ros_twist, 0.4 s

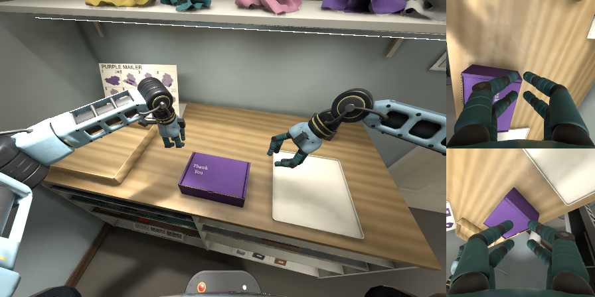R 441 -171 220, 6 48 -88, -83 -46 -31, 21, tips 18 -19 131, 19 19 131, -19 19 131, -19 -19 131. L 548 169 179, 22 0 -97, 97 0 22, 7, tips 19 11 131, 19 -12 131, -19 -12 131, -19 12 131. Base. Head 0 49. Camera 132 -1 610, 66 0 -75, 0 -100 0

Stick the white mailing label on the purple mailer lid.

right_twist: {linear: {x: 0.317, y: 0.035, z: 0.069}, angular: {x: 1.00, y: -1.04, z: -0.49}}
right_gripper: {position: 0.021}
right_thumb: {thumb_x: 0.000, thumb_y: 0.000, thumb_z: 0.000}
right_index: {index_x: 0.000, index_y: 0.000, index_z: 0.000}
right_middle: {middle_x: 0.000, middle_y: 0.000, middle_z: 0.000}
right_ring: {ring_x: 0.000, ring_y: 0.000, ring_z: 0.000}
left_twist: {linear: {x: 0.000, y: 0.000, z: 0.000}, angular: {x: 0.00, y: 0.00, z: 0.00}}
left_gripper: {position: 0.008}
left_thumb: {thumb_x: 0.000, thumb_y: 0.000, thumb_z: 0.000}
left_index: {index_x: 0.000, index_y: 0.000, index_z: 0.000}
left_middle: {middle_x: 0.000, middle_y: 0.000, middle_z: 0.000}
left_ring: {ring_x: 0.000, ring_y: 0.000, ring_z: 0.000}
cmd_vel: {linear: {x: 0.000, y: 0.000}, angular: {z: 0.000}}
head: {pan: 0.00, tilt: 0.00}
